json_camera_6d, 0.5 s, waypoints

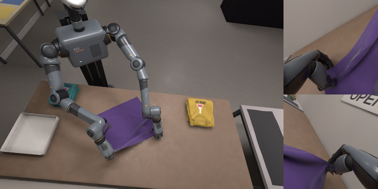R -196 391 878, 6 65 76, 57 60 -56, 0, tips 16 43 124, 24 53 126, 6 50 126, -13 48 121. L 103 305 1067, -10 50 86, -36 -83 44, 37, tips 17 -21 123, 26 -73 124, 6 -77 124, -15 -73 121. Base. Camera 1085, 7 -49 -87
{"right": {"position": [-0.196, 0.391, 0.878], "rotation": [0.819, -0.465, 0.337, 0.571, 0.602, -0.558], "gripper": 0.000, "thumb": [0.016, 0.043, 0.124], "index": [0.024, 0.053, 0.126], "middle": [0.006, 0.050, 0.126], "ring": [-0.013, 0.048, 0.121]}, "left": {"position": [0.103, 0.305, 1.067], "rotation": [-0.929, 0.264, -0.257, -0.356, -0.826, 0.438], "gripper": 0.037, "thumb": [0.017, -0.021, 0.123], "index": [0.026, -0.073, 0.124], "middle": [0.006, -0.077, 0.124], "ring": [-0.015, -0.073, 0.121]}, "base": [0.000, 0.000, 0.000]}

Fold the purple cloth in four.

{"right": {"position": [-0.196, 0.392, 0.878], "rotation": [0.819, -0.465, 0.336, 0.571, 0.603, -0.557], "gripper": 0.000, "thumb": [0.021, 0.074, 0.109], "index": [0.022, 0.034, 0.117], "middle": [0.006, 0.039, 0.120], "ring": [-0.013, 0.048, 0.121]}, "left": {"position": [0.101, 0.303, 1.072], "rotation": [-0.930, 0.265, -0.253, -0.353, -0.831, 0.429], "gripper": 0.007, "thumb": [0.018, -0.044, 0.118], "index": [0.025, -0.059, 0.122], "middle": [0.006, -0.068, 0.123], "ring": [-0.015, -0.067, 0.121]}, "base": [0.000, 0.000, 0.000]}
